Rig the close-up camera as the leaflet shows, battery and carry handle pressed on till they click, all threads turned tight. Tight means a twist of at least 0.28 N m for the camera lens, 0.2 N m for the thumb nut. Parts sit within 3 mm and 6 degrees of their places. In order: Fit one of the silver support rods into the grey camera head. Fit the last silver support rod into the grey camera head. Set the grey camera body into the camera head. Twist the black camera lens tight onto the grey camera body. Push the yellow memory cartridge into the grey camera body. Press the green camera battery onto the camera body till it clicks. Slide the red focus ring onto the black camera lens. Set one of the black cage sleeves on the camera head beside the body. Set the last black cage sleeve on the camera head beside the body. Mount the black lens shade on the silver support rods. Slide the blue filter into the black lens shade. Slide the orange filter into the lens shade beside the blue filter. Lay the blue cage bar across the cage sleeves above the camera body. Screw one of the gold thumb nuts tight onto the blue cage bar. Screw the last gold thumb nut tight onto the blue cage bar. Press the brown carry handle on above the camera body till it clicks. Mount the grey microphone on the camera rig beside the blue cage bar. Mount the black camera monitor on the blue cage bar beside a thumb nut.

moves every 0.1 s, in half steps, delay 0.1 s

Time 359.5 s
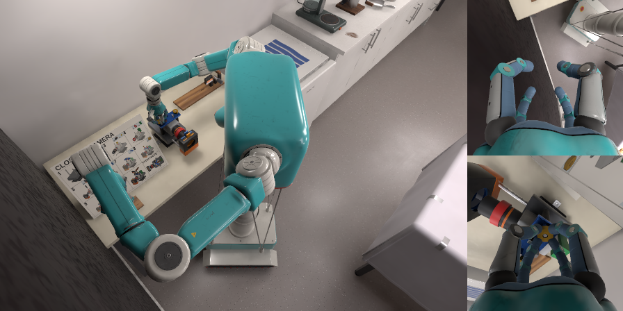C556 R418769483501600500457500590019t500484623i516500622m500516622r484500623e471724530 L416700346500600500529500596053t500533623i533500623m500467623r467500623e464665295

R501498499503614500500e504512490
R501498499503612500500
R503498500501612501500
R501498499501612501500
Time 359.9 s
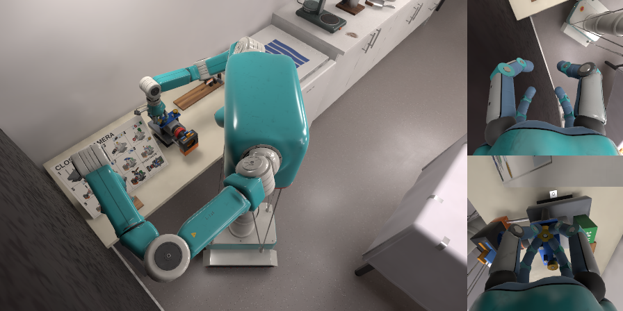C556 R418769483502600501528499596018t500484623i516500622m500516622r484500623e472727528 L416700346500600500529500596053t500533623i533500623m500467623r467500623e464665295

R503498500501588501500e516534463
R503498500500544500500
hold
hold
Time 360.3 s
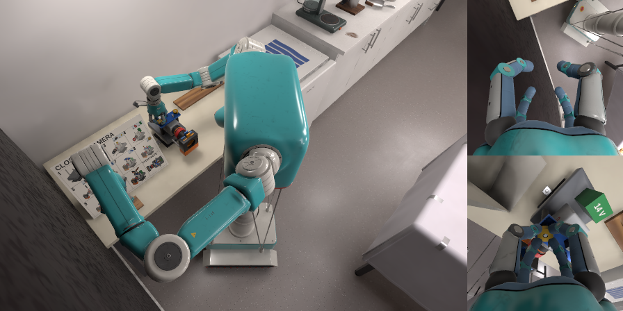C556 R418769483501600500571499570018t500484623i516500622m500516622r484500623e476733522 L416700346500600500529500596053t500533623i533500623m500467623r467500623e464665295

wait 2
Rt500507497i491500496m500491496r510500495
Rt500499500i499500500m500499500r501500500
Rt500498500i501500500m500501500r499500500
Rt500498500i502500500m500503500r497500500
Rt500497500i503500500m500503500r497500500
hold
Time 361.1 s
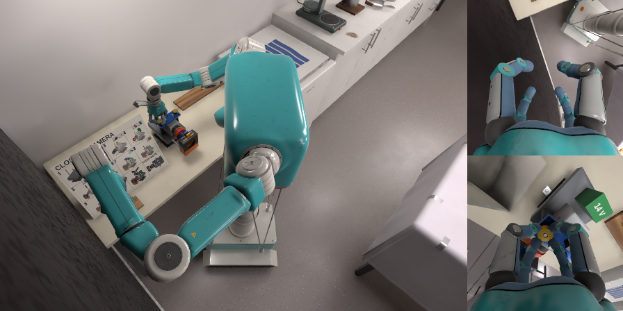C556 R418769483501600500571499571023t500482623i519500623m500518623r482500623e476733522 L416700346500600500529500596053t500533623i533500623m500467623r467500623e464665295

Rm500501500r498500500
Rt500499500
R500492500t500499500m500501500r498500500
R500482500
